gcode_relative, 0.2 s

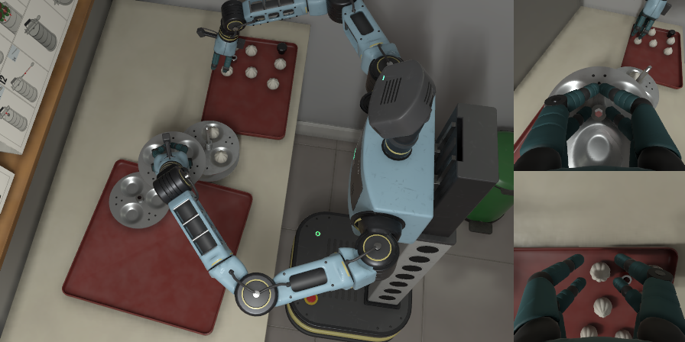R 536 -431 807, 19 0 -98, 0 -100 0, 38, tips 19 -27 131, 19 27 131, -19 27 131, -19 -27 131. L 591 -6 973, 23 -70 -67, -95 -31 0, 0, tips 19 6 130, 19 -7 130, -19 -18 131, -19 16 131. Base. Camera 305 699 2390, 4 -44 -90, -99 -14 3

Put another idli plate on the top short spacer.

T1 G91 G1 X0.0 Y-0.3 Z-0.2 A0.0 B0.0 C0.0 S38.4
T2 G91 G1 X-27.1 Y-44.9 Z11.7 A0.2 B-0.1 C-7.9 S0.0
